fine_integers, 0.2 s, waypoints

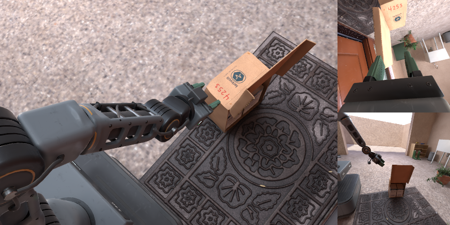R 537 -55 512, 74 -3 -67, 16 98 13, 50. Camera 307 -258 1235, 18 32 -93, 67 -73 -12
53660,-5513,51188,2591,22883,693,4969

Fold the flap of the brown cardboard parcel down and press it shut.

56317,-11881,47390,2679,20089,948,4969
